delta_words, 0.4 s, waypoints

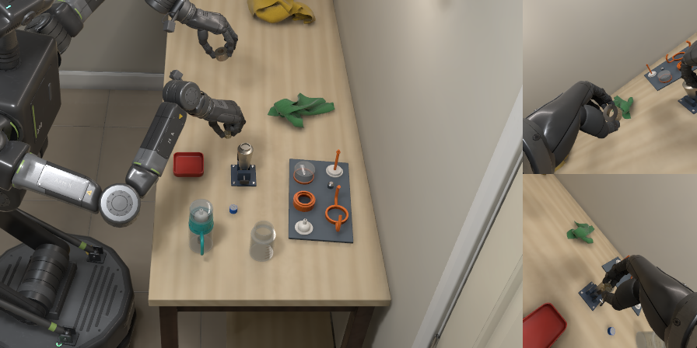R 2 1344 1421, 13 99 6, 90 -14 42, 12, tips 14 33 124, 24 59 125, 5 60 125, -10 43 56, -22 42 51. L -24 1240 1623, 29 96 0, -96 29 0, 28, tips 15 -26 125, 21 -69 126, 4 -67 125, -13 -61 122, -28 -63 109. Base. Camera 2356, 5 73 69, 100 -7 0

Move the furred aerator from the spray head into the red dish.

R left 78 down 49 away 12 tipaway 4 ccw 4 tipright 8 close 12t504526489i497486494m500488494r500500500l501500500 L right 0 tipaway 0 close 15t503477493i499516496m501508497r500500500l500500500 B500500500
